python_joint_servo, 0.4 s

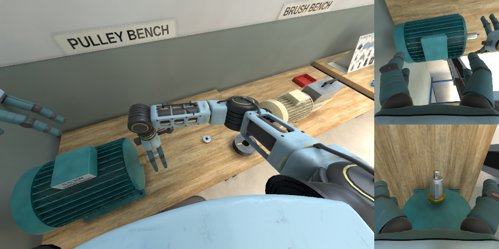R joints 68 7 -85 95 68 -94 -102, 374 62 1012, 0 0 -100, -99 -15 0, 112, tips 19 -91 115, 19 88 118, -19 87 118, -19 -88 118. L joints -5 118 28 118 -55 95 -52, 362 308 1279, 0 0 -100, 0 -100 0, 112, tips 19 66 131, 19 -66 131, -19 -66 131, -19 66 131. Torso joints 834. Base. Head -14 55. Camera 123 -16 1523, 55 -14 -82, -25 -97 0
right.servo_j([1.188, 0.123, -1.481, 1.665, 1.191, -1.641, -1.779])
right.gripper.move(0.112)
right.move_thumb(0.019, -0.091, 0.115)
right.move_index(0.019, 0.088, 0.118)
right.move_middle(-0.019, 0.087, 0.118)
right.move_ring(-0.019, -0.088, 0.118)
left.servo_j([-0.079, 2.055, 0.485, 2.062, -0.962, 1.652, -0.913])
left.gripper.move(0.112)
left.move_thumb(0.019, 0.066, 0.131)
left.move_index(0.019, -0.066, 0.131)
left.move_middle(-0.019, -0.066, 0.131)
left.move_ring(-0.019, 0.066, 0.131)
torso.move(0.834)
base.move(0.000, 0.000, 0.000)
head.move(-0.250, 0.960)

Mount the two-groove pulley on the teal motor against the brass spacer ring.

right.servo_j([1.179, 0.170, -1.476, 1.710, 1.188, -1.645, -1.734])
right.move_thumb(0.019, -0.087, 0.118)
right.move_index(0.019, 0.087, 0.118)
right.move_middle(-0.019, 0.084, 0.120)
right.move_ring(-0.019, -0.083, 0.120)
left.servo_j([-0.080, 2.056, 0.485, 2.062, -0.961, 1.652, -0.912])
